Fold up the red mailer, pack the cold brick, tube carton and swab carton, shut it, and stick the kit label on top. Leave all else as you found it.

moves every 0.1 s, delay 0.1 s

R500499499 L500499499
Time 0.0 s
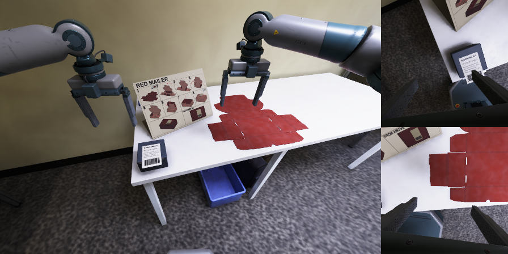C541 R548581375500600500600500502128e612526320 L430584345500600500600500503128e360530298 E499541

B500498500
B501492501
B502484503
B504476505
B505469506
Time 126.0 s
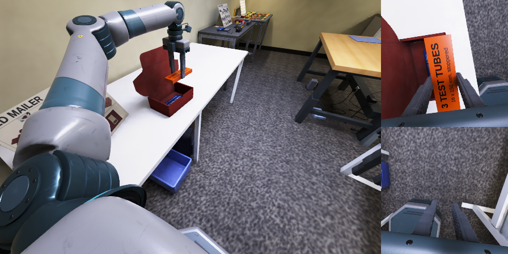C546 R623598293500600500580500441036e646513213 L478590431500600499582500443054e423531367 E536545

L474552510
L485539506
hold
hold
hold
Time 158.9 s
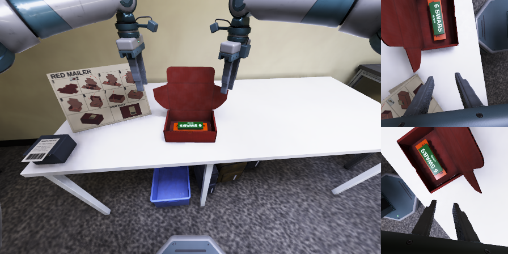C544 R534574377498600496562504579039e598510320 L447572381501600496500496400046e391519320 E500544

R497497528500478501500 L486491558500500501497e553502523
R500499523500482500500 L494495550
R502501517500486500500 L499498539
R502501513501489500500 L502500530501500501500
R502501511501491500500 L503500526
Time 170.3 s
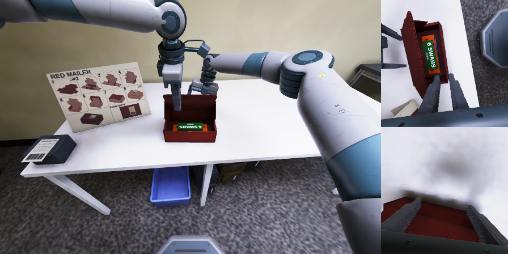C545 R505623405475597501597525499110e572541337 L486580355500599513499513401021e406501317 E500544

hold
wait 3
R500505497 L500501507501500501500
R500510495500500501500 L500503514
R500510492 L500502517
R500507491 L500500515
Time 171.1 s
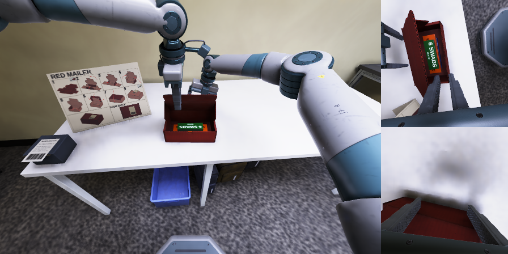C544 R505624405474597500597526499110e573542337 L486580357500599514499514401021e407501318 E500544

R500502492 L500502510501500500500
L500505506
L500509502
L500512499
L500514494
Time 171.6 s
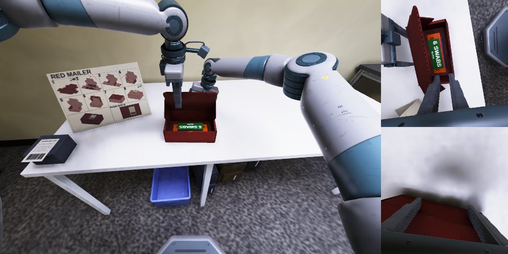C544 R505626402474596501596526499110e575542337 L486582362500599514499514401021e408503320 E500544

L500518490e500506503
L500521490e500506503
L500524491
L500529493
R499500497499499500500 L500534494
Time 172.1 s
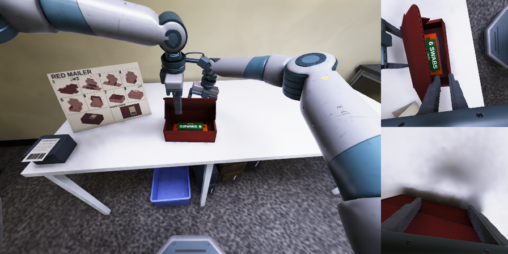C544 R506626403474596501596526499110e575543338 L486587358500599516499516401020e407504321 E500544

L500540496
L500543498e505522513
L500540501e506520512
L500537504
L500535507496500500500
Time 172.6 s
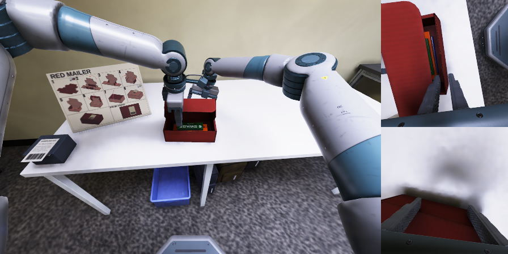C544 R505626403474596500596526499110e575543337 L486602356500599515499515401020e408511324 E500544

L500534509493500500500
L500529509492500500500
L499524507491500500500
L499520503492500500500
L499518500493500500500
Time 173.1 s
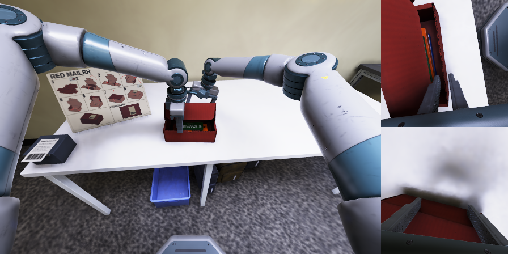C545 R505626403474596500596526499110e575542337 L486616360500600507499507400021e410521329 E500544

L499513499
L500509499
hold
hold
hold
